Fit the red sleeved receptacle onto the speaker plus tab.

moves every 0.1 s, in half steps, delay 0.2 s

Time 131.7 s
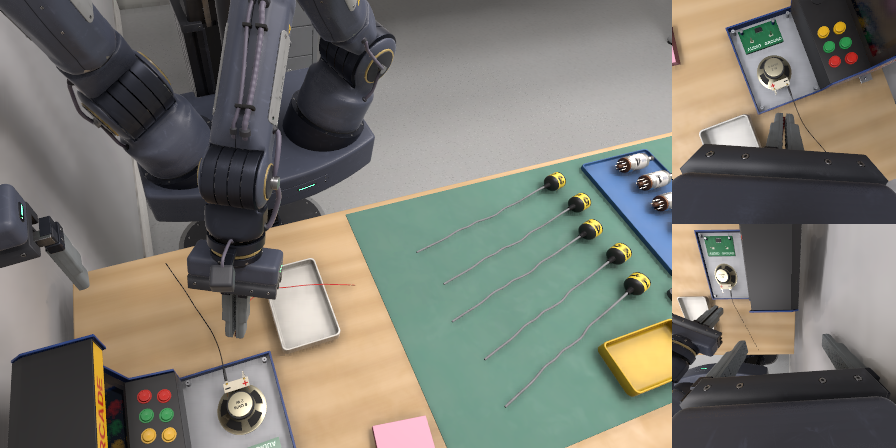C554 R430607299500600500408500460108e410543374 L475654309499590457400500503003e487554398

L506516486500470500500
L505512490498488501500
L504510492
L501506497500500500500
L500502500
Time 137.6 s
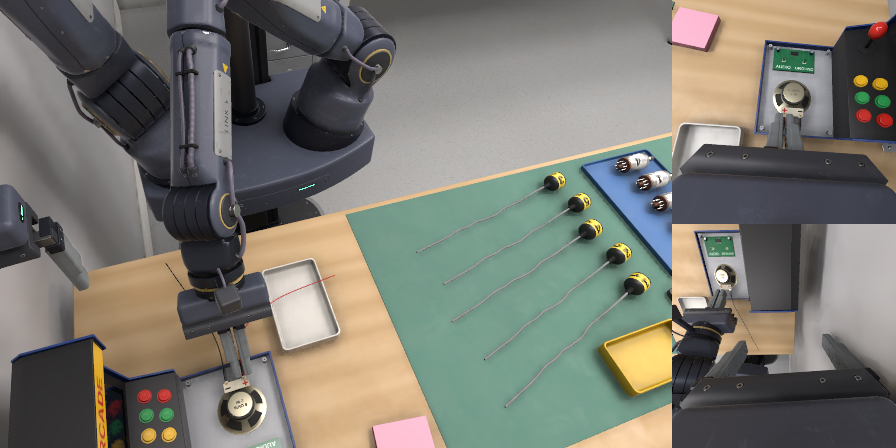C554 R430607298500600500408500460108e410543374 L478660299520580444405500467003e462572399

L501500502
hold
L499498503
L499492504
L498480507
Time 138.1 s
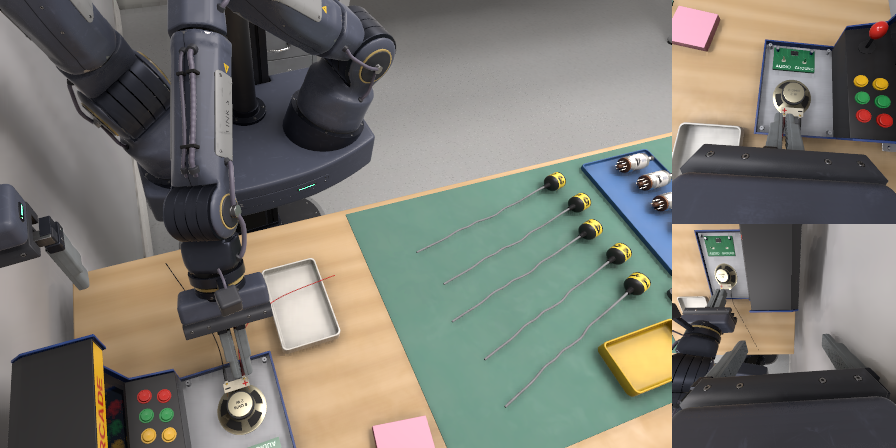C554 R430607299500600500408500460108e410543374 L478660299519581444405500467012e463571398

L495464512
L495448516
L494434521
L493430523
L494440521
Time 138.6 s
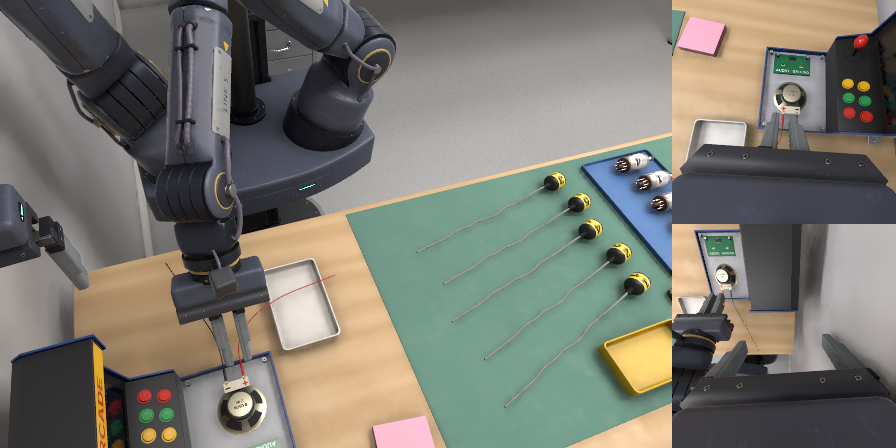C554 R430607299500600500408500460108e410543374 L477652302519581445405500468013e464568402

L496456514
L496478508
hold
hold
hold
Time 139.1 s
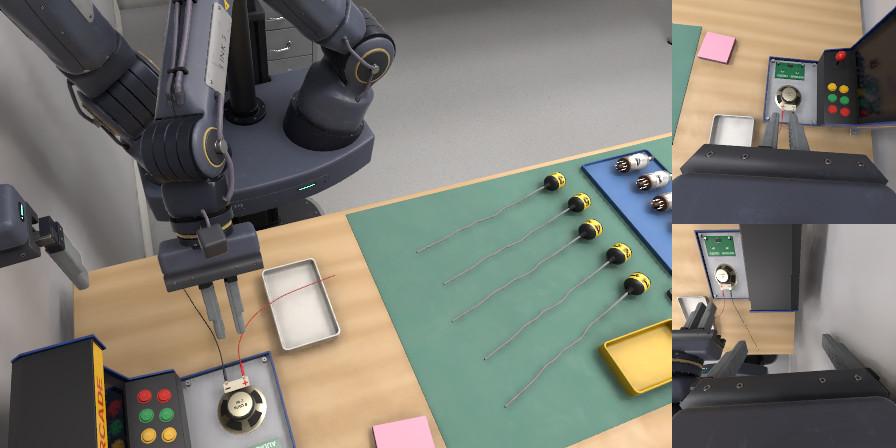C554 R430607299500600500408500460108e410543374 L476640305519581445405500467013e466562410

hold
hold
hold
hold
hold
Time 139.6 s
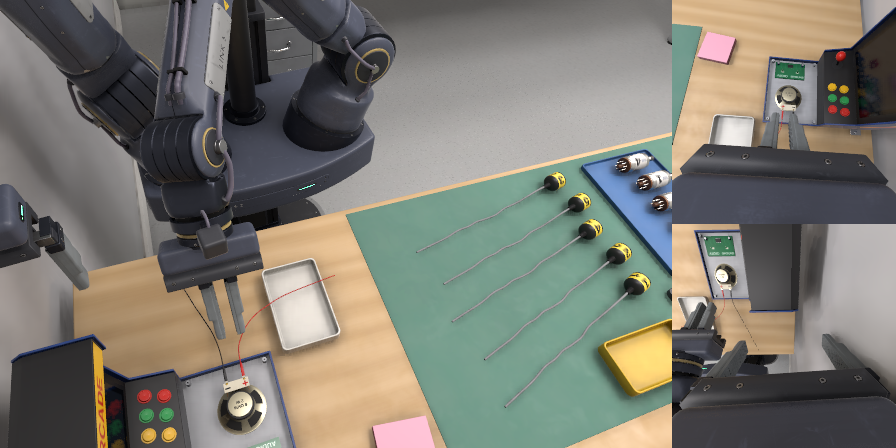C554 R430607299500600500408500460108e410543374 L476640305519581445405500467013e465562410

hold
hold
hold
hold
hold
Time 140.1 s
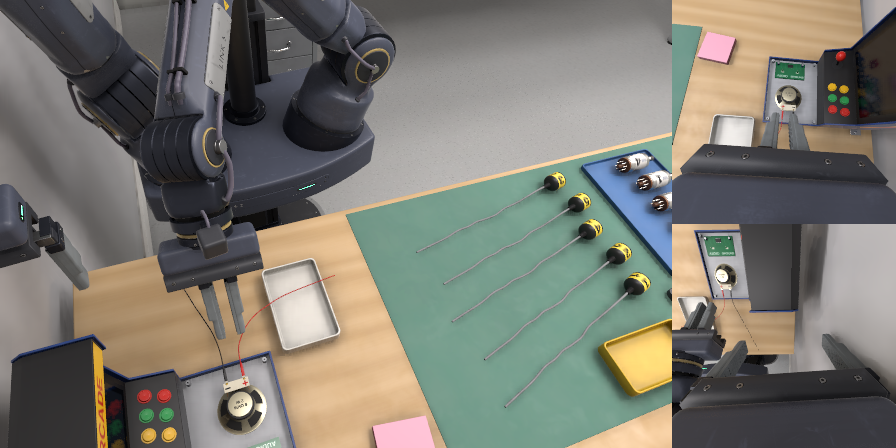C554 R430607299500600500408500460108e410543374 L476640305519581445405500467013e465562410

done
